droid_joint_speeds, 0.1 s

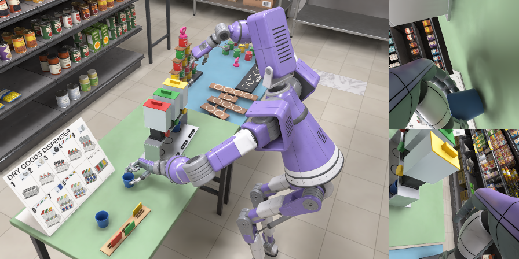R joints 149 60 -110 100 97 -52 -22, 587 -241 310, 31 -22 -92, 57 82 0, 38, tips 15 10 125, 15 83 126, 6 44 74, -10 40 66. L joints 98 64 -112 99 -24 -52 49, 588 405 45, 55 73 -40, -80 60 -1, 46, tips 15 -14 124, 23 -74 126, 6 -76 125, -10 -40 62. Torso joints 388. Base. Camera -162 1286 1248, 34 -70 -63, -89 -46 3

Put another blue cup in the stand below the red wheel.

[0.00, 0.00, 0.00, -0.01, 0.00, 0.00, -0.01, 0.60, 0.000, 0.000, 0.000, 0.000, 0.000, 0.000, 0.000, 0.000, 0.000, 0.000, 0.000, 0.000, 0.09, 0.16, 0.03, 0.28, 0.06, 0.01, -0.18, 0.68, 0.000, 0.000, 0.000, 0.000, 0.000, 0.000, 0.000, 0.000, 0.000, 0.000, -0.004, -0.013, 0.000, 0.000, 0.000, 0.00]
